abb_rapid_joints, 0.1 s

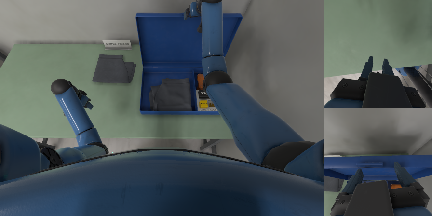R joints -3 50 69 1 -76 -6, 828 -170 428, 68 5 -73, 14 -99 6, 92. L joints 31 8 100 3 -104 -51, 441 423 161, 9 0 -100, -35 -94 -3, 30. Torso joints 790. Base. Head 0 66. Camera 90 0 912, 41 0 -91, 0 -100 0
T_ROB_R: MoveAbsJ [-3.3,50.1,69.1,0.6,-76.0,-5.7], vmax, fine, tool0;
T_ROB_R: g_MoveTo 92.4;
T_ROB_L: MoveAbsJ [31.3,8.0,100.2,2.8,-104.1,-51.3], vmax, fine, tool0;
T_ROB_L: g_MoveTo 29.7;
Set_torso [789.7];
Set_base [0.0,0.0,0.0];
Set_head [0.0,65.8];

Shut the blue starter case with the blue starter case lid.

T_ROB_R: MoveAbsJ [-4.4,52.4,65.5,-1.8,-72.7,-0.1], vmax, fine, tool0;
Set_base [0.1,-0.1,0.0];
Set_head [0.1,65.7];
